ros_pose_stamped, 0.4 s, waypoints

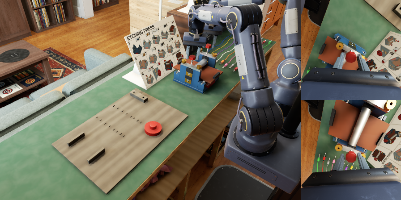R 497 -238 186, 0 0 -100, 89 46 0, 40. L 495 -68 186, 0 0 -100, 89 45 0, 40. Base. Camera -12 892 773, 49 -60 -64, -77 -64 1
right_pose: {position: {x: 0.4967, y: -0.2377, z: 0.1858}, orientation: {x: -0.521, y: -0.853, z: -0.001, w: 0.003}}
right_gripper: {position: 0.0396}
left_pose: {position: {x: 0.4951, y: -0.0677, z: 0.1857}, orientation: {x: -0.525, y: -0.851, z: 0.001, w: 0.002}}
left_gripper: {position: 0.0396}
base: {forward: 0.0000, left: 0.0000, turn_left: 0.000}

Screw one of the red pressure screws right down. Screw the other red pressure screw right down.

right_pose: {position: {x: 0.4960, y: -0.2383, z: 0.1855}, orientation: {x: -0.435, y: -0.900, z: -0.001, w: 0.002}}
right_gripper: {position: 0.0020}
left_pose: {position: {x: 0.4955, y: -0.0668, z: 0.1858}, orientation: {x: -0.438, y: -0.899, z: 0.001, w: 0.002}}
left_gripper: {position: 0.0000}
base: {forward: 0.0000, left: -0.0002, turn_left: 0.000}
